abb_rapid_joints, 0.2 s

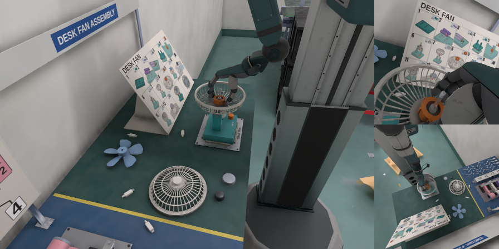R joints 100 75 129 -70 26, 22 -377 154, 23 -24 -94, -51 -86 10, 49, tips 15 15 124, 21 79 126, 3 78 125. Torso joints 939. Base. Camera 728 -350 608, -76 -16 -63, -17 98 -4
MoveAbsJ [100.1,75.1,129.0,-70.0,26.0], vmax, fine, tool0;
g_MoveTo 48.5;
Set_thumb [14.8,15.0,124.4];
Set_index [21.4,78.7,125.6];
Set_middle [3.5,78.4,124.8];
Set_torso [938.8];
Set_base [0.0,0.0,0.0];

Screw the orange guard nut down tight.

MoveAbsJ [98.3,69.9,128.5,-58.0,4.5], vmax, fine, tool0;
g_MoveTo 48.7;
Set_thumb [14.7,15.3,124.4];
Set_index [21.3,78.5,125.6];
